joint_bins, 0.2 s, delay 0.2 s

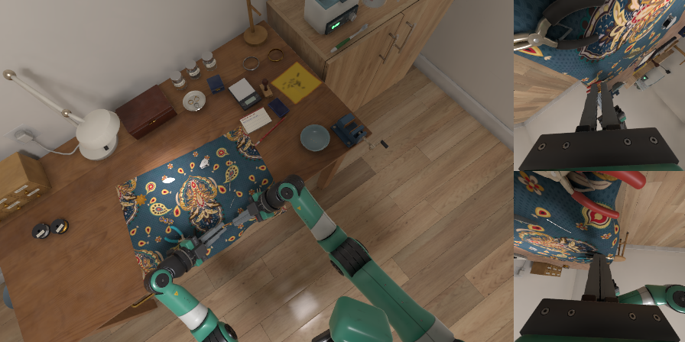R joints -10 66 43 -132 89 111, 537 80 805, 9 77 -64, -100 7 -6, 0. L joints 15 55 63 -122 101 78, 544 135 808, 29 -79 -55, 86 -4 51, 6. Torso joints 95. Base. Camera 359 4 1697, 32 -7 -95, -47 -88 -10

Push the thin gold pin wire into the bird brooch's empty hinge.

129 127 129 128 129 128 0 128 128 128 128 128 128 11 128 128 128 128
